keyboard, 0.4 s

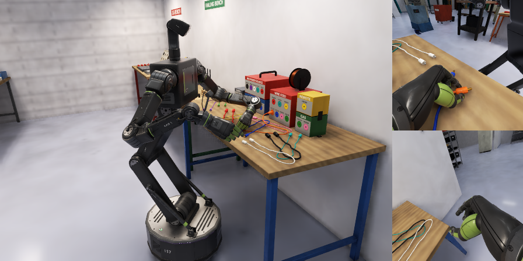R 156 438 1137, 64 61 47, 58 1 -81, 19, tips 15 23 124, 15 71 125, 6 43 74, -10 40 66, -22 39 59. L 222 641 1741, -59 80 12, 19 0 98, 4, tips 15 -31 124, 17 -57 126, 6 -44 66, -10 -40 58, -21 -40 53. Base. Camera 1457, -2 34 94, 100 5 0

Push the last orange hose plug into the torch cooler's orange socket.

R> x1 L> d6 r51 w24 q9 x4 middle 0 0 -2 ring 0 -1 -1 little 0 -1 -2
